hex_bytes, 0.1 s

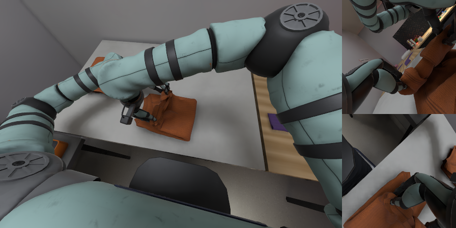R -90 385 165, 61 78 -13, -75 62 22, 2, tips 12 26 105, 18 40 105, 3 42 105. L -41 386 289, 54 83 -10, -80 55 22, 2, tips 13 -30 105, 18 -45 105, 4 -43 106. Base. Head 12 52. Camera 1267, -4 90 43, 100 4 0

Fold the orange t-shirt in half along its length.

808845820800800800FFF80080080080080080080080080080B84882A8187F5804FFF800800800800800800800800800800800800800800
